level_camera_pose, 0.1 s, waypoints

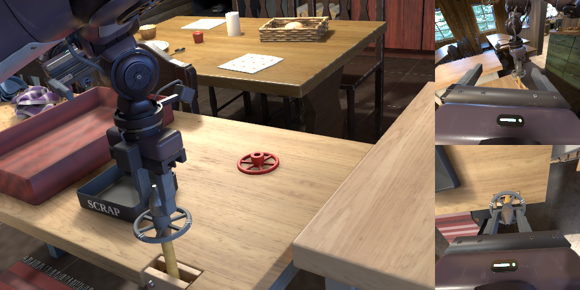R -144 399 636, 0 100 0, 78 0 -62, 38. L -253 259 854, 59 7 -80, -79 25 -56, 110. Base. Camera 1332, -6 44 89, 99 13 0
R464600409500600500578500438038 L437565464559507420421525444110 B500500500

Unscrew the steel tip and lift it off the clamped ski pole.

R464600409500600500579500439000
